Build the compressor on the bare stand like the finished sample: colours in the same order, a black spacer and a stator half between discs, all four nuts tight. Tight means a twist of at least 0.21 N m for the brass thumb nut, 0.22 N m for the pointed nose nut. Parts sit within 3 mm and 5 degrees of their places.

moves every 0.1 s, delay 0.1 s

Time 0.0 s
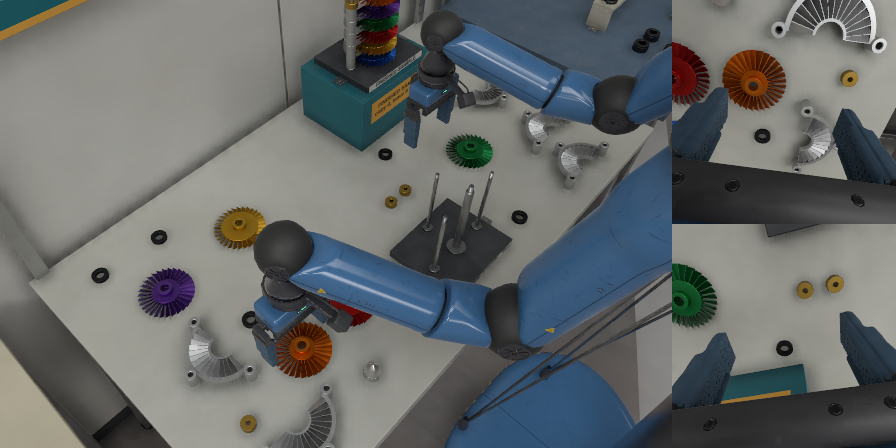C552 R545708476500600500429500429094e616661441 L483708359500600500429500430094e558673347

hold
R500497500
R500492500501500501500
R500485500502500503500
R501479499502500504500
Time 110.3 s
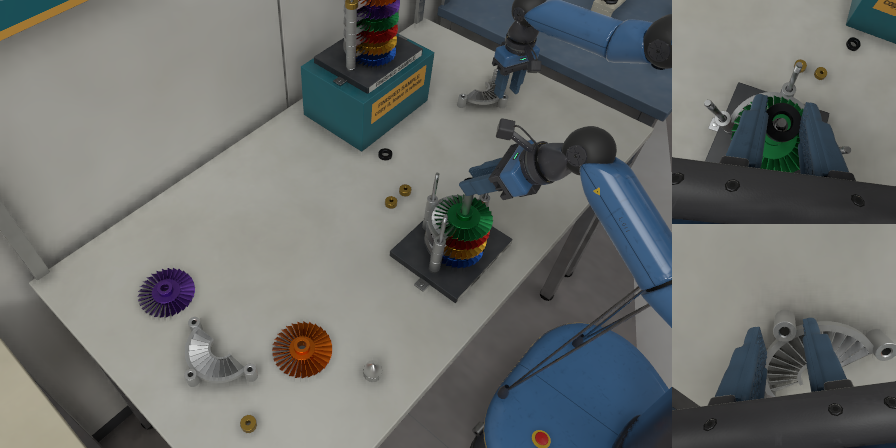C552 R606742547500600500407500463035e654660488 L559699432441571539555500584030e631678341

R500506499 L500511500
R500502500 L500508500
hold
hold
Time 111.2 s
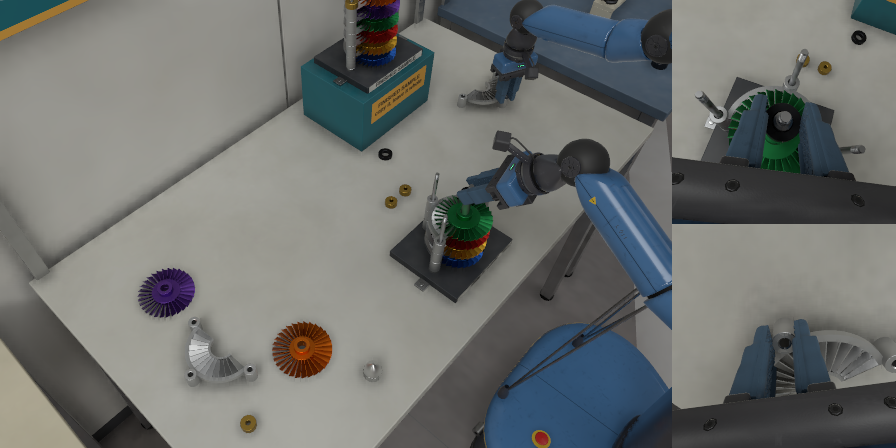C552 R606744546500600500407500464020e654661488 L559704432441571539555500584030e631678340

R500469500 L500520500
R500471500 L500522499
R500482500 L500517500
L500509500500500500519
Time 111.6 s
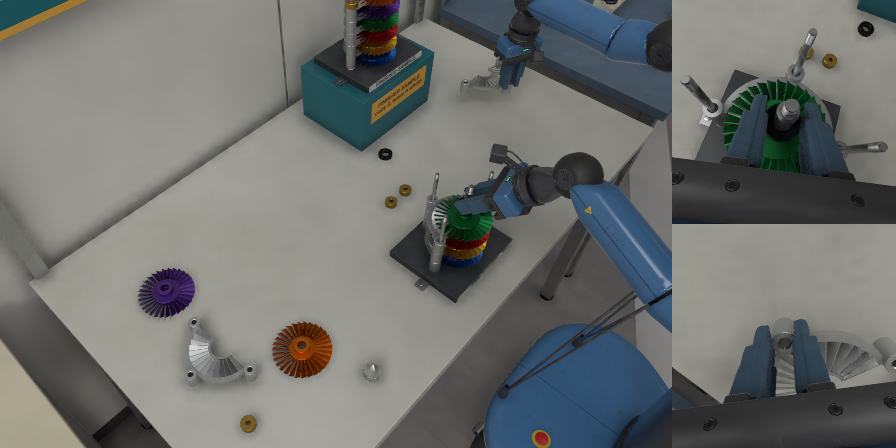C552 R606731546500600500407500464020e656663485 L559713431441571539555500584030e632677339

hold
hold
hold
hold
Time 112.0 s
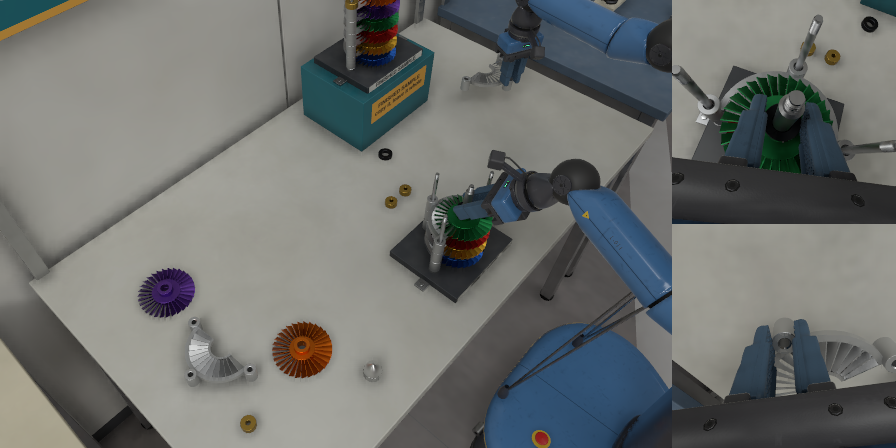C552 R606731547500600499407500464020e656663486 L559714432441571539555500584046e632677339

L500500500
hold
hold
R495496494501495500500 L504495497
R488491486501487500500 L509488493
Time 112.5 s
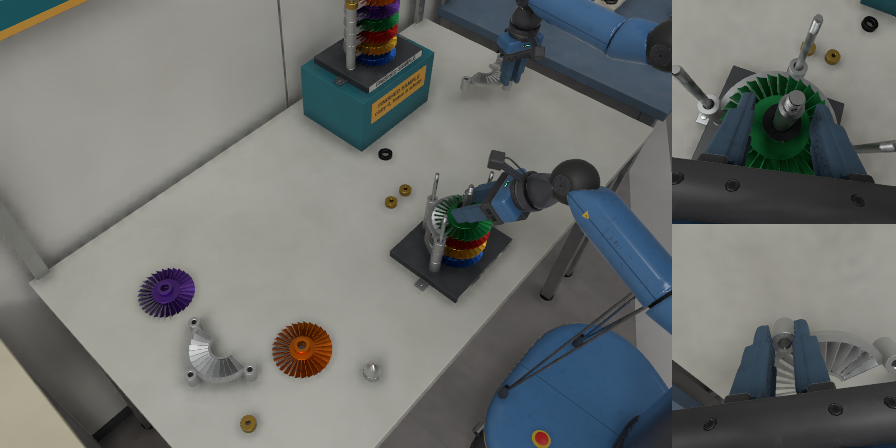C552 R605731546500600500407500463020e656663485 L559714432441571539555500584049e632677338

R479485475500478500500 L513478489500499500500
R471480466500470500500 L514470486
R466478460500464500500 L502461487500497500500
R464476457500461500500 L488455489500494500500
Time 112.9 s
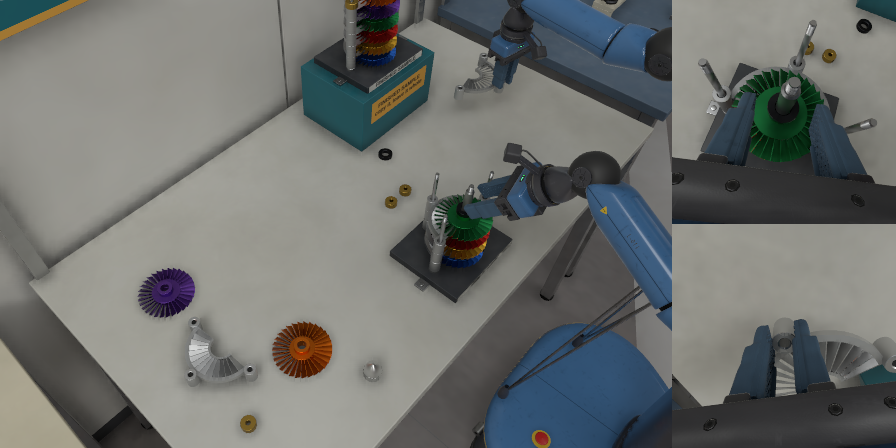C552 R595724534500600501428500430020e652665478 L564703427440571538554500584049e633675334

R463475457500461500500 L474456492500493500500
R463476458499461500500 L463462494500492500500
R463476458499461500500 L455479495500491500500
R463476457499461500500 L450498494499491500500
